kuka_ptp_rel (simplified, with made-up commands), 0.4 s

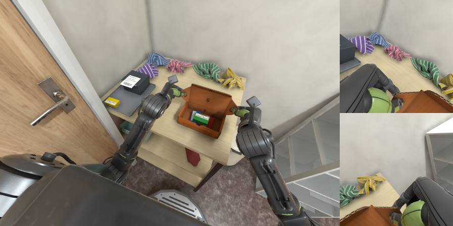R joints 22 21 -38 128 -16 -86 115, 512 -105 930, 68 50 -53, 59 -81 0, 0, tips 14 40 124, 17 52 126, 7 45 63, -10 43 56, -22 42 50. L joints 13 9 -16 125 -5 -72 85, 533 124 927, 60 -59 -54, -70 -71 -1, 0, tips 15 -41 124, 17 -53 126, 6 -45 63, -11 -43 56, -22 -42 51. Torso joints 372. Base. Camera 92 26 1335, 59 22 -78, 35 -94 0

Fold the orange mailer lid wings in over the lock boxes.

R: PTP_REL {A1 -0.82, A2 -7.78, A3 -6.54, A4 -2.25, A5 -15.67, A6 -8.25, A7 5.37}
R: SET_thumb({thumb_x 1.5, thumb_y 0.6, thumb_z -0.5})
L: PTP_REL {A1 -1.35, A2 -1.16, A3 -10.36, A4 1.23, A5 -17.84, A6 -4.64, A7 14.79}
L: GRIP(0.3)
